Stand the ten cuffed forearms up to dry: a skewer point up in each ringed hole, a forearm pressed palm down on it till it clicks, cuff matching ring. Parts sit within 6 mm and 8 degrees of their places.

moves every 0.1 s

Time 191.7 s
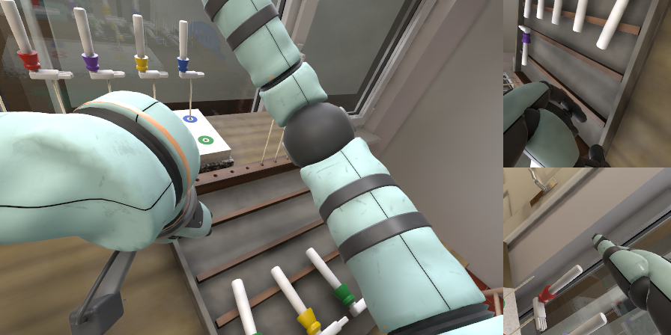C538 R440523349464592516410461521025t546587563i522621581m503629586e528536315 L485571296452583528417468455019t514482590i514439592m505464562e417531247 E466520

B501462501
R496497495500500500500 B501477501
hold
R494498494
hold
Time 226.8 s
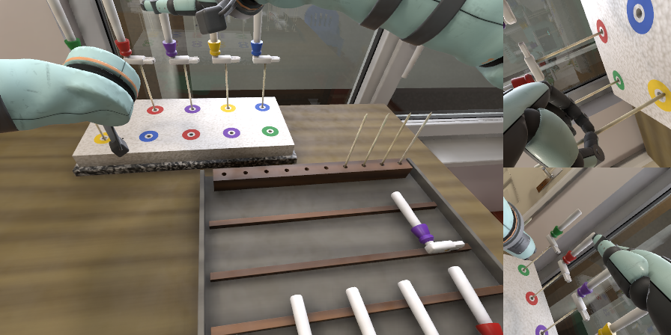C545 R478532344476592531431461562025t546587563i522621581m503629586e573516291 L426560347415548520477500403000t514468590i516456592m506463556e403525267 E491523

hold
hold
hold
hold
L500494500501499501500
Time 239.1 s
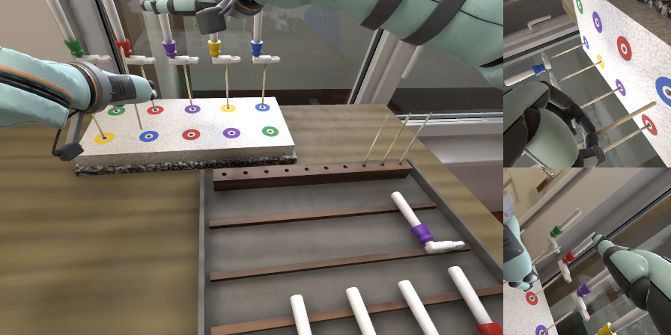C545 R478532344476592531431461562025t546587563i522621581m503629586e573516291 L448557351463548579410500457000t514469591i516457592m505463557e392521257 E491523

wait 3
L502499499
hold
hold
L501498499
hold
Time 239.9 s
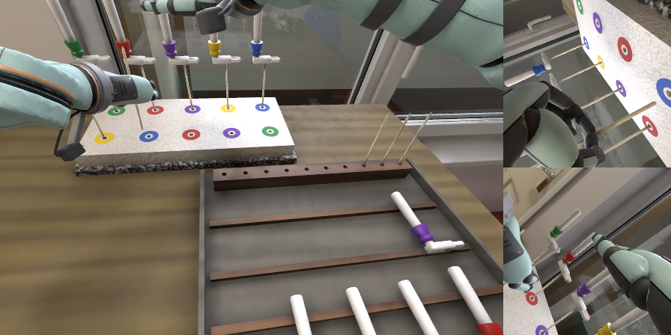C545 R478532344476592531431461562025t546587563i522621581m503629586e573517291 L449557352463548579410500457000t514469591i516457592m505463557e392521257 E491523

L501499499501499500500
L501505499505499500500
L502510500508500500500
L502510500509500500500
L502506499508500500500
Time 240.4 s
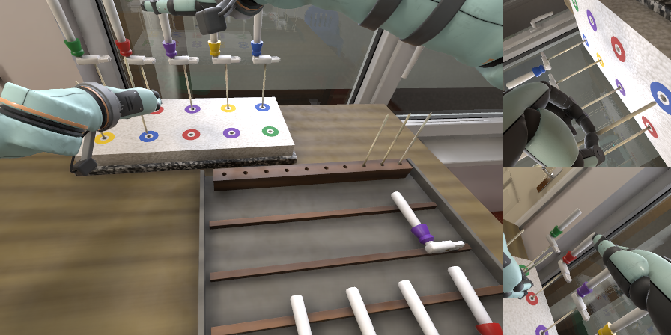C545 R478532344476592531431461562025t546587563i522621581m503629586e573517291 L450561352462539584410505457000t514469591i516457592m505463557e391528258 E491523

L501504499505500500500t501497498
L501504499
L501505499
L501504499
L500503499
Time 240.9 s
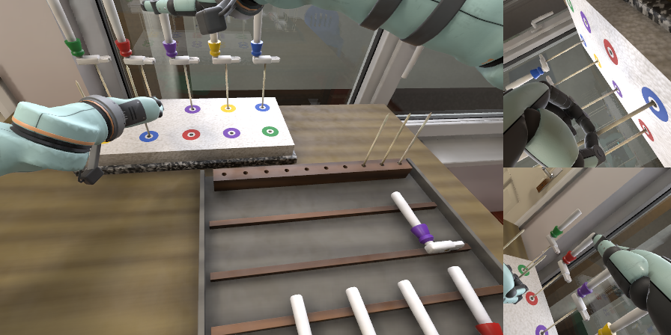C545 R478532344476592531431461562025t546587563i522621581m503629586e573517291 L450564352462537585410506457000t515469591i517457592m505463557e390532259 E491523

L500503498
hold
L501499499
hold
hold
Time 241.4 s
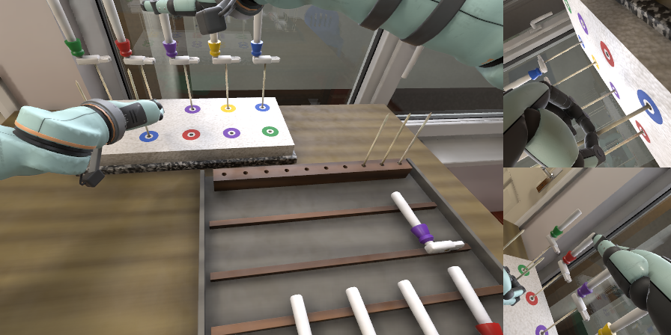C545 R478532344476592531431461562025t546587563i522621581m503629586e573517291 L450565352462537585410506457000t515469591i517457592m505463557e390533259 E491523

R506504496499493500500 Lt501497499i500502499
R512510494499485500500 L501498498t500499500i500501500
R515512494499483501500 Lt500501500i500499500
R515511494498483501500 L502498498t500502500
R513511493498482500500 L504498491t500503500i500498500
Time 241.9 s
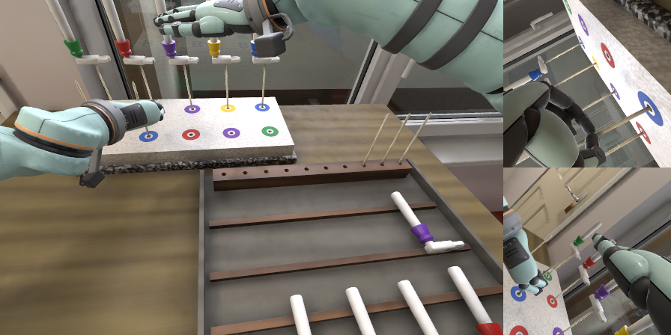C545 R484538341468592521417462541025t546587563i522621581m503629586e581524292 L450565351462537585410506457000t515470591i516457592m505463557e390533259 E491523

R513511493499483500500 L506498484t500507500i499491500m500500502
R513511493499483501500 L507498483i499490500m500500504
R513511493498483501500 L507498485t500502500m500500504
R513512494498483500500 L504499491i499497500e500498500
R513512494499483500500 L501499496m500500502
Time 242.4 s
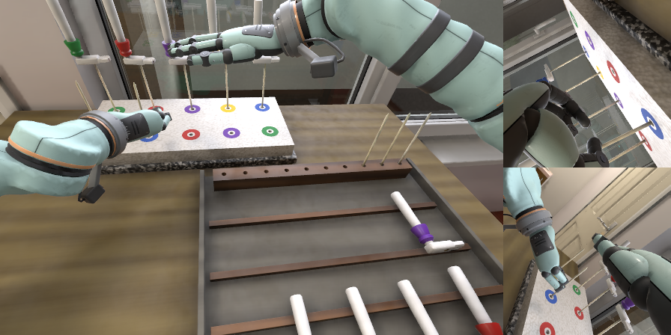C545 R491545338463592507409462514025t546587563i522621581m503629586e585535293 L453565345462536585410506457007t515475591i515447592m505463561e389533257 E491523

R513512494499483500500
R511510494498484500500
R507505495499490500500
hold
hold
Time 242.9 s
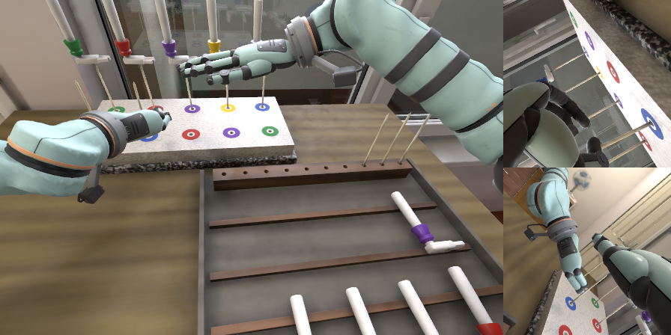C545 R495549335462592499408462497025t546587563i522621581m503629586e584541293 L453565344462537585410506457007t515475591i515447592m505464562e389532257 E491523

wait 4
R501498499
hold
hold
hold
B499496500
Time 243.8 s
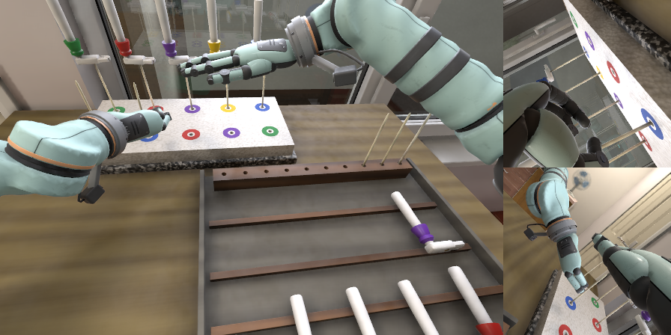C545 R495549336462592499408462497025t546587563i522621581m503629586e584541293 L453565344462537585410506457007t515475591i515447592m505464562e389532257 E491523

B496484500
B492470500
B489458499
B487451499
B487452500
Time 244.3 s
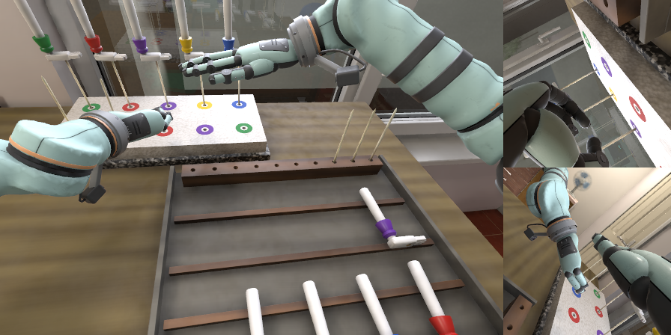C545 R496549335462592499408462497025t546587563i522621581m503629586e585541293 L454565344462536585410506457007t515475591i515447592m505464562e389532258 E491523

B489460500
B492472499
B497487499
R495499499
hold
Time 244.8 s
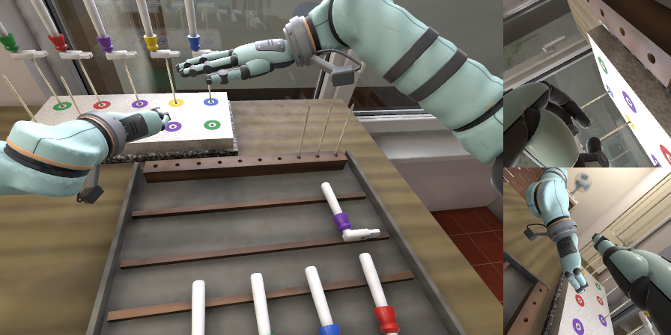C545 R494549336462592499408462497025t546587563i522621581m503629586e583541294 L452565345462537585410506457007t515475591i515447592m505464562e388532257 E491523

hold
hold
hold
hold
hold
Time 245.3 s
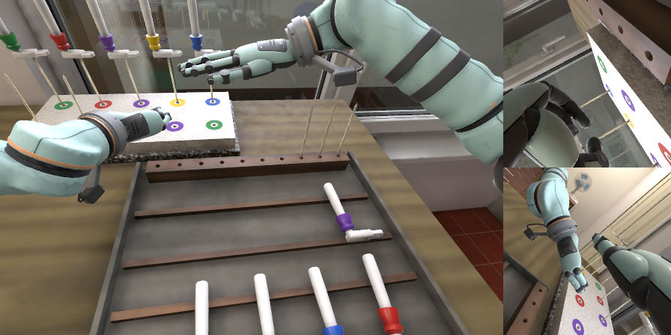C545 R495549336462592499408462497025t546587563i522621581m503629586e584541293 L453565344462537585410506457007t515475591i515447592m505464562e388532257 E491523

L512500497499502500500
L527500495499505500500
L538500493499507501500
L544501492498509501500
L548502492497510500500e525499520
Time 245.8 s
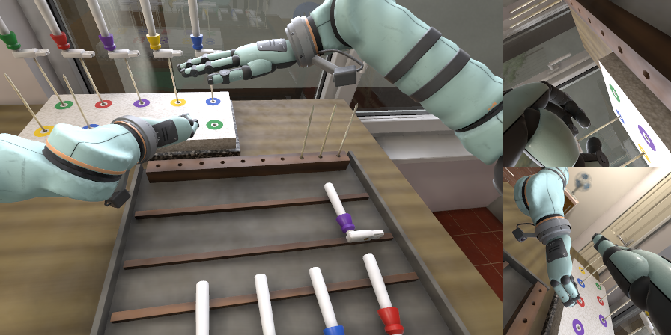C545 R495549336462592499408462497025t546587563i522621581m503629586e584541293 L469566342470539587406504466007t515475591i515447592m505464562e395533264 E491523

L549502492497510500500e528498520
L549502492498509501500e529500519
L549502492498509501500e530500518
L549503492497510501500
L549503492497510500500
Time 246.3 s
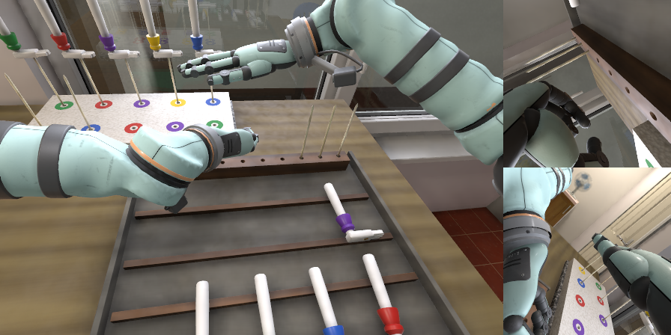C545 R495549336462592499408462497025t546587563i522621581m503629586e584541293 L496569339486543589401501483007t515475591i515447592m505464562e412532274 E491523

L549502491498510500500
L548502491498510500500
L544501492498509500500
L537501493498508500500e529497506
L529501495498506500500
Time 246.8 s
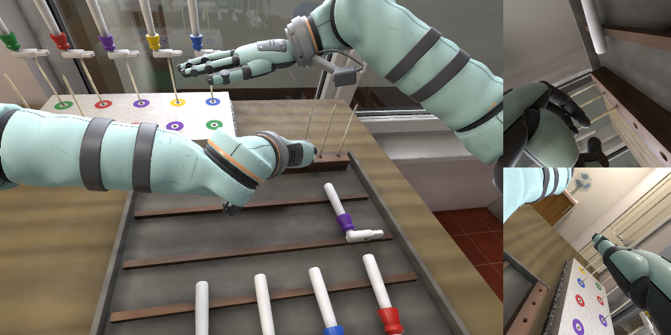C545 R495549336462592499408462497025t546587563i522621581m503629586e584541293 L522571335501547588400500500007t515475591i515447592m505464562e429532279 E491523

L522500496499505500500
L511499497
L502498498
L499498498500500500500
hold
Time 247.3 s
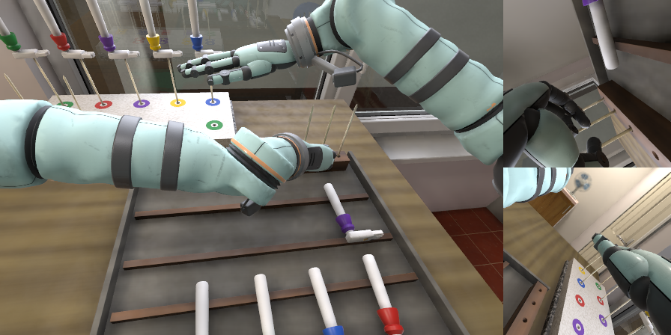C545 R495549336462592499408462497025t546587563i522621581m503629586e584541293 L528571334504548588400500505007t515475591i515447592m505464562e434531280 E491523

L499499500
L501501507
L503503513
L502502514
L500501512
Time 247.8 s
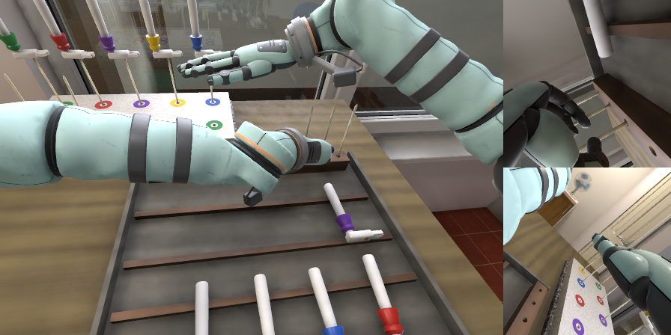C545 R495549336462592499408462497025t546587563i522621581m503629586e584541293 L529573340504548588400500505007t515475591i515447592m505464562e436532281 E491523

L500500509
L499500506
L499499502
hold
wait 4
L498498498
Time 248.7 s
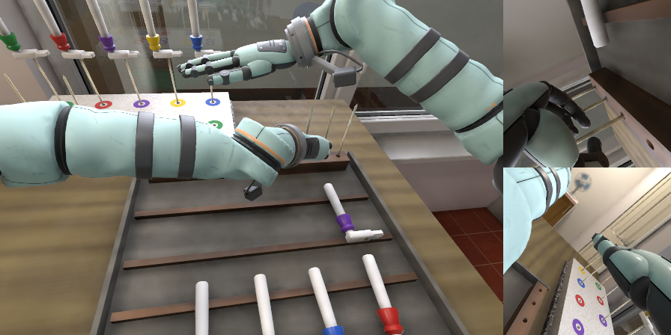C545 R495549336462592499408462497025t546587563i522621581m503629586e584541293 L529573342504548588400500505007t515475591i515447592m505464562e438533281 E491523

hold
hold
hold
Lt500496500i500506500
hold
Li501506499
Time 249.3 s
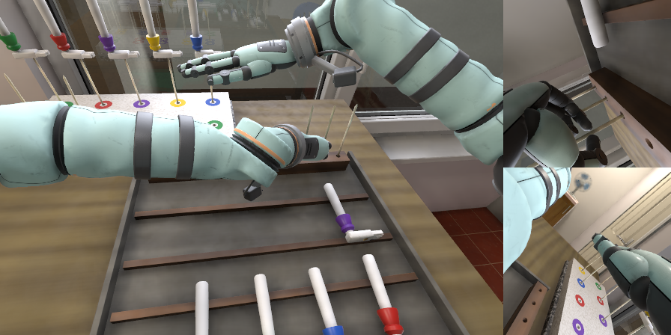C545 R495549336462592499408462497025t546587563i522621581m503629586e584541293 L529573342504548588400500505001t515471591i515451592m505464562e437533281 E491523

Lt500497500i501506499
Li501506499
Lt500497500
Lt500496500i500501500
Lt500496500i500499500
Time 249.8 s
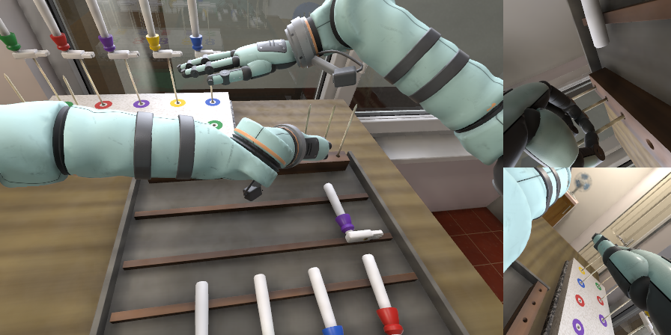C545 R495549336462592499408462497025t546587563i522621581m503629586e584541293 L529573342504548588400500505000t515468591i516456592m505464562e437533281 E491523

Lt500500499i500501499
Lt500499498i500504498m500500499
Lt500498498i501506497m500500497
hold
Lt501498499i501503498m500500497
R497491500500502499500 L498495498t500498499m500500497
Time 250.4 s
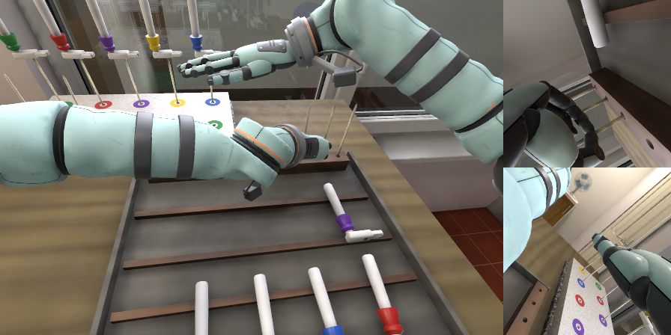C545 R495549336462592499408462497025t546587563i522621581m503629586e584541293 L529573342504548588400500505000t515468590i516456592m505463559e437533281 E491523

R492479504500505497500 L498490496
R487467507500508495500 L498484495
R484457509500511494500 L499480496
R484454510500512494500 L500477498
R485457511500512494500 L499475499
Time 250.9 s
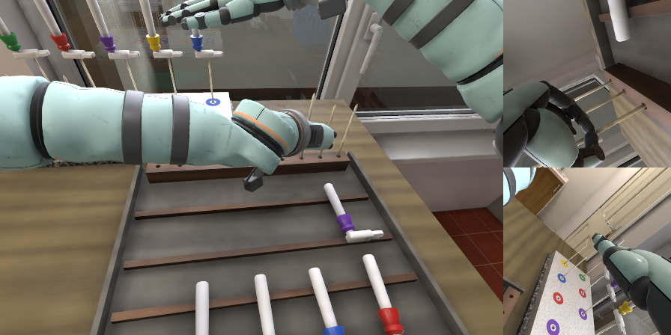C545 R489532341470595503405470512025t546587563i522621581m503629586e574527294 L529565341504548588400500505000t515468590i516456592m505463557e437526279 E491523

R487463509500510495500 L492472500500498500500
R489471506500508496500 L480467502500495500500
R493481503500505497500 L468469505500494500500e483474489
R497490501 L458476507500493500500e475481489
R499497499501501500500 L453483508500493500500e470490489
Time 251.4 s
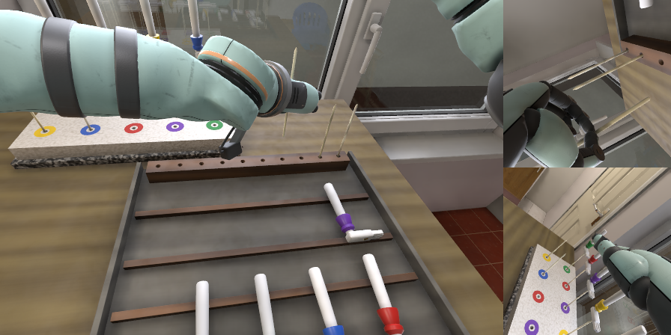C545 R485519344477597505406477524025t546587563i522621581m503629586e562516293 L516550344497548588400500496000t515468590i516456592m505463557e429514274 E491523

L452488509500493500500
L452491508500492500500
L451492508500492501500
R500498498 L451493508500493501500
L452494508500493500500
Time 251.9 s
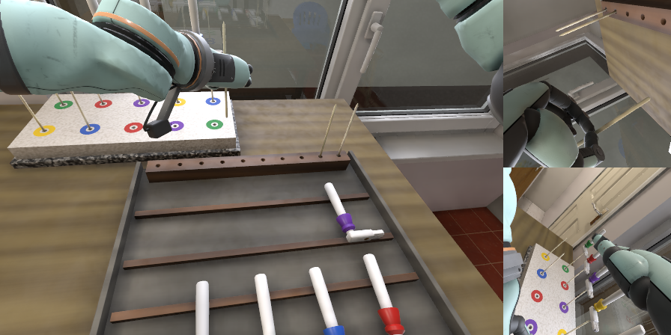C545 R485519344477597506406476524025t546587563i522621581m503629586e562516292 L488545349485547587402500483000t515468590i516456592m505463557e412511267 E491523

L451496509499492500500e479500488
L451497509499492500500e481500488
L452498508500493500500e481502488
L451499508501493500500e483503489
L451502509500492500500
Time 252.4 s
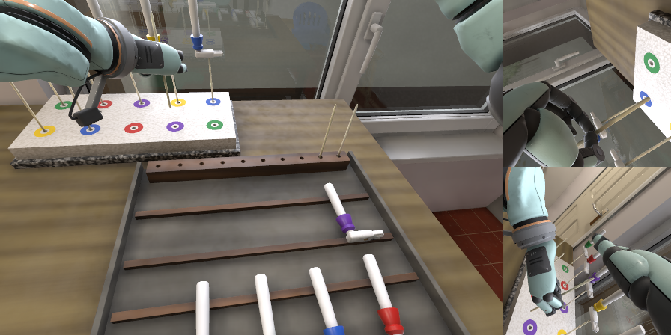C545 R485519344477597506406476524025t546587563i522621581m503629586e562516292 L461545354473548584405500469000t515468590i516456592m505463557e400511259 E491523

L452505509500492500500
L458510507500493501500
L466516505500494501500
L477519504500495500500
L490520501
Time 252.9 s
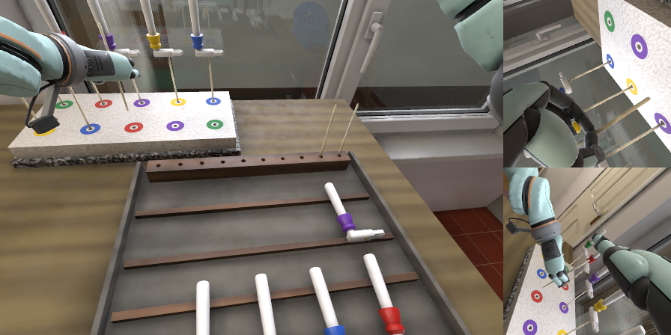C545 R485519344477597506406476524025t546587563i522621581m503629586e563516292 L439553358463548579409500458000t515468590i516456592m505463557e393516255 E491523

L499515499
L501506499
hold
hold
hold
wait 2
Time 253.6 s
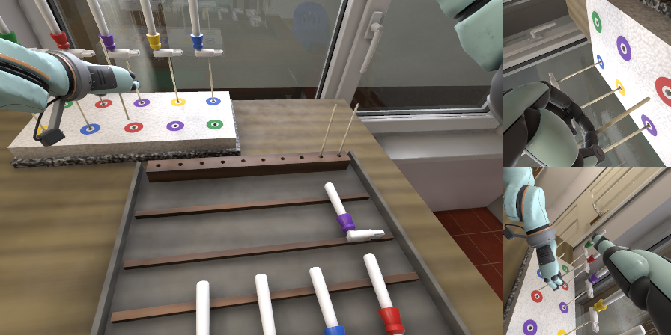C545 R485519344477597506406476524025t546587563i522621581m503629586e562516292 L439557358463548579410500457000t515468590i516456592m505463557e392519256 E491523

L502498499
hold
hold
hold
L502507499505499503500
L503513499510499505500
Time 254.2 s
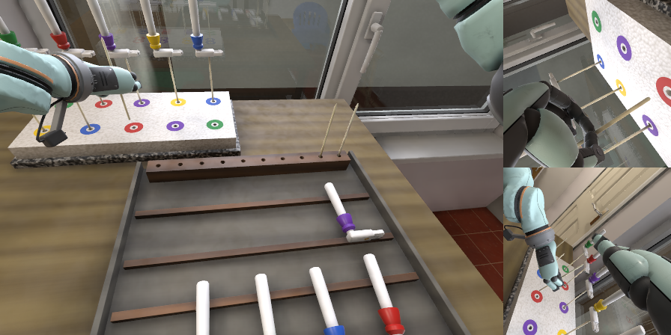C545 R485519344477597506406476524025t546587563i522621581m503629586e562516292 L439557359462547580410500457000t515468590i516456592m505463557e391522256 E491523

L502511499511500505500t501498499i500502499
L501506499510500504500
L502504498507500502500
L502504498
L501505499
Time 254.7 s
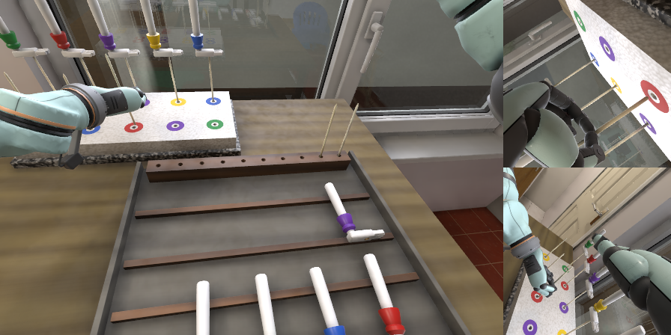C545 R485518344477597506406476524025t546587563i522621581m503629586e563516292 L440563359459531586410501457000t515468590i516456592m505463557e389532257 E491523

L500504499
L500504499
L501504499
hold
hold
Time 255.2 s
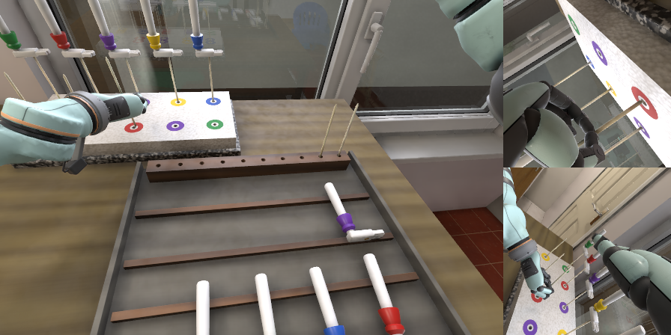C545 R485519344477597506406476524025t546587563i522621581m503629586e562516292 L440565359459531586410501457000t515468591i516456592m505463557e389534257 E491523

hold
L501493499
L500488499
L500487499
L501488498
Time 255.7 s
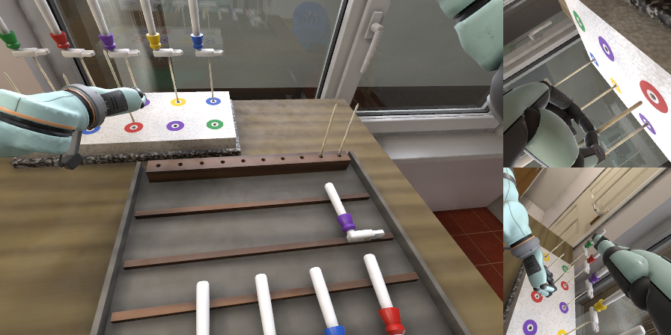C545 R485519344477597506406476524025t546587563i522621581m503629586e562516292 L440562359459531586410501457000t515468591i516456592m505463557e389531257 E491523

L501491499
hold
hold
hold
L500505498496500502500
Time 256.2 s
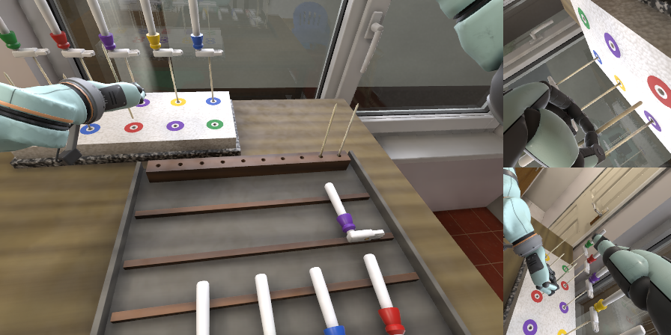C545 R485519344477597506406476524025t546587563i522621581m503629586e562516292 L440561359459532585410500457000t515468591i516456592m505463557e389530257 E491523

L500510498493500504500e507490504
L500508499
L501506499
L501505499499500500500
L500504499
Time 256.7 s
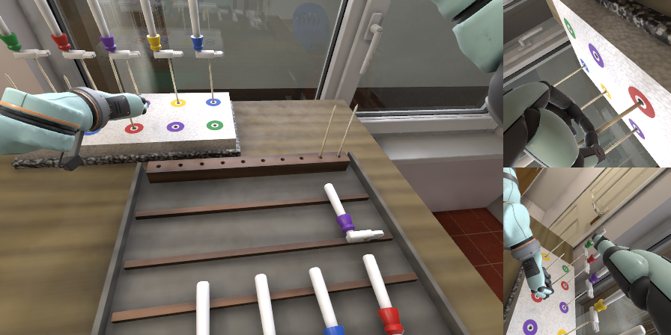C545 R485519345477597506406476524025t546587563i522621581m503629586e562516292 L439566359458536583410495457000t515468591i516456592m505463557e390529258 E491523

L500503499
L501503498
hold
hold
hold
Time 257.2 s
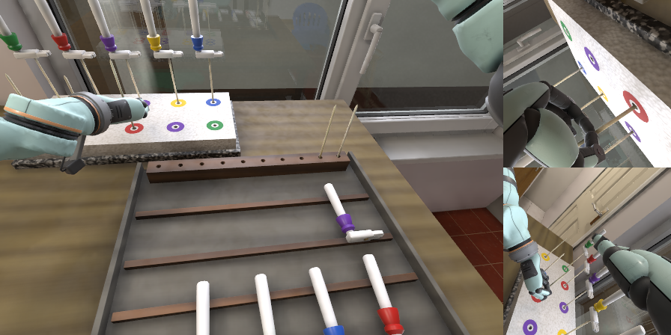C545 R485519345477597506406476524025t546587563i522621581m503629586e562516293 L439568359458536583410495457000t515468591i516456592m505463557e390530258 E491523

Lt500499499i500501499
Lt501500500i500501500
Lt500501500i500499500
Lt500502500i500498500
Lt500503500i500497500
Lt500507500i499491500m500500502
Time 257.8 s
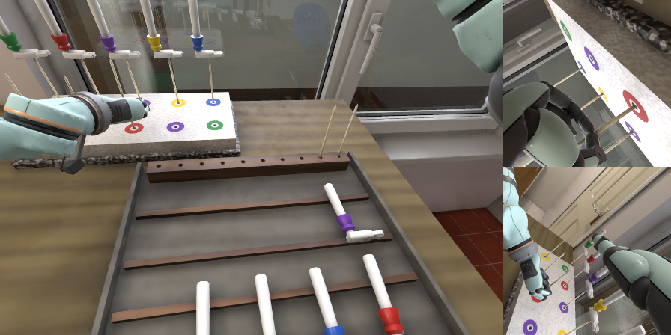C545 R485519345477597506406476524025t546587563i522621581m503629586e562516292 L439568359458536583410495457000t515470590i516454592m505463557e390530258 E491523

Lt500504500m500499503
Lm500500504
Lm500500503
hold
Lm500500501
Lm500500501
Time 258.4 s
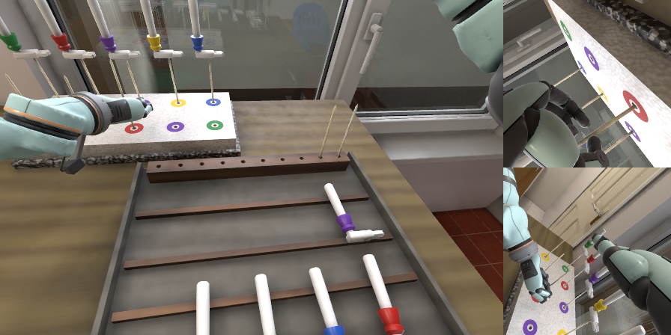C545 R485519345477597506406476524025t546587563i522621581m503629586e562516292 L439568359458536583410495457007t515474590i515446592m505463562e390530258 E491523

L504498492
L510498479
L520499470500502499500
L531499468499505499500
L541499472498506499500
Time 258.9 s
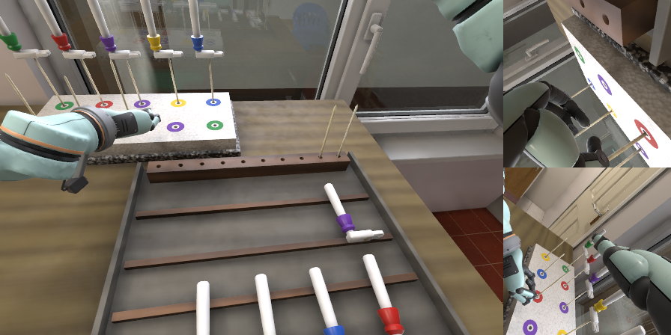C545 R485519345477597506406476524025t546587563i522621581m503629586e563516293 L448568348461536585408495460007t515474590i515446592m505463562e388531256 E491523

L548500479498507499500e516498516
L552500486498508499500e523497521
L554500490498508499500
L555500492498508499500
L554500494498508499500
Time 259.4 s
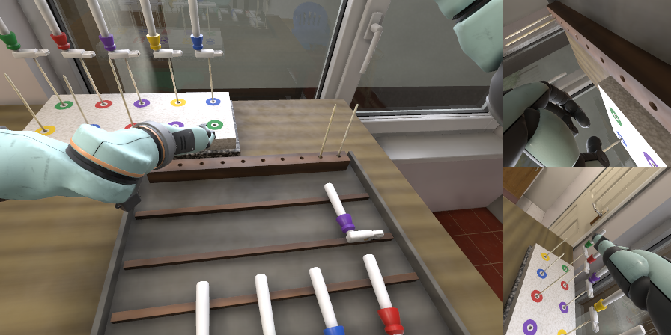C545 R485519344477597506406476524025t546587563i522621581m503629586e562516292 L473569340473540587404496472007t515474590i515446592m505463562e401530267 E491523

L553500496498508498500
L554500496498509498500e535502519
L554500495499509499500e537501517
L553500495499508499500e538503515
L553499496498508498500e539504513
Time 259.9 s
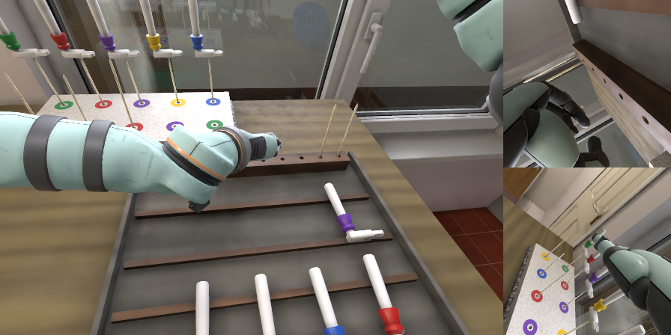C545 R485519344477597506406476524025t546587563i522621581m503629586e562516292 L507570338489544589401497489007t515474590i515446592m505463562e421531277 E491523

L553500495498508498500e539503510
L550500495498508498500
L545499494499507499500
L538500494499506499500
L530500495499505499500
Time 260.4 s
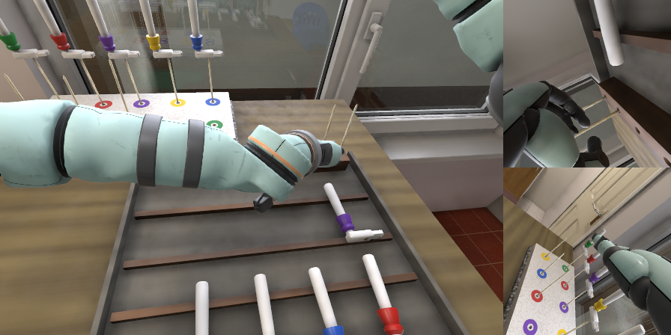C545 R485519344477597506406476524025t546587563i522621581m503629586e562516292 L532571336500547588400499501007t515474590i515446592m505463562e441532281 E491523

L518498497500503499500
L507498498
L500498498
hold
hold
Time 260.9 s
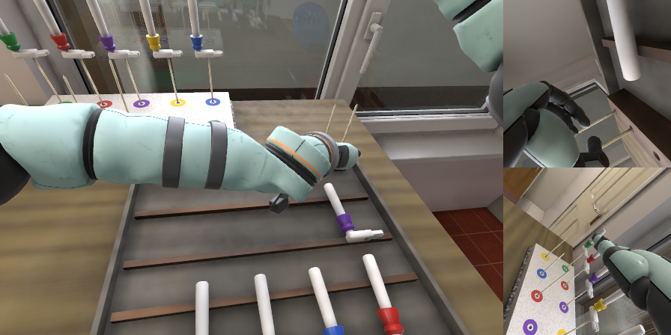C545 R485519344477597506406476524025t546587563i522621581m503629586e562516292 L539571335504547588400500505007t515474590i515446592m505463562e445532281 E491523

hold
hold
L498498499
hold
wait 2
L494502506
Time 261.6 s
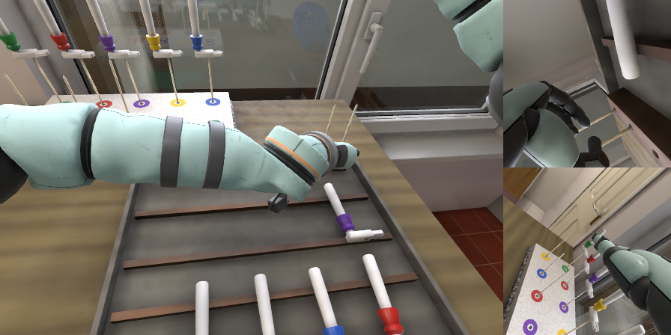C545 R485519344477597506406476524025t546587563i522621581m503629586e562516292 L538571336504547588400500505007t515474590i515446592m505463562e444532281 E491523

L489504513499500500500
L491504515
L496502512
L500500506
L504499501
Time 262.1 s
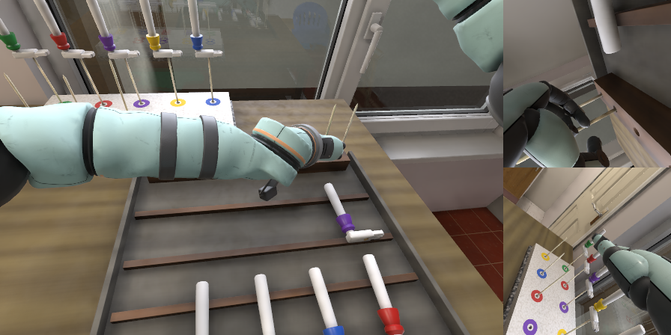C545 R485519344477597506406476524025t546587563i522621581m503629586e562516292 L535573342504548587400500505007t515474590i515446592m505463562e443533281 E491523

L509498498
L513498498
L509498501
L503498504
hold
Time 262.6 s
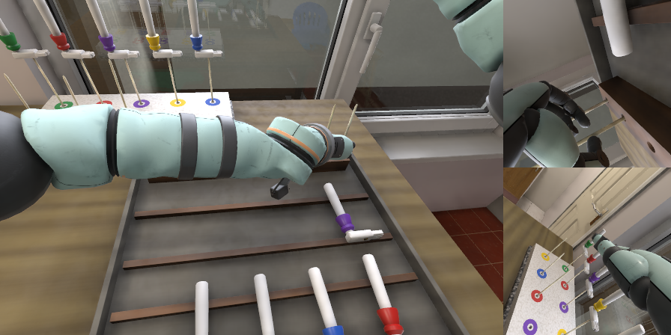C545 R485519344477597506406476524025t546587563i522621581m503629586e562516292 L540573343504548587400500505007t515474590i515446592m505463562e448534281 E491523

hold
hold
Lt499496500i500505500
hold
Lt500496500i501505500
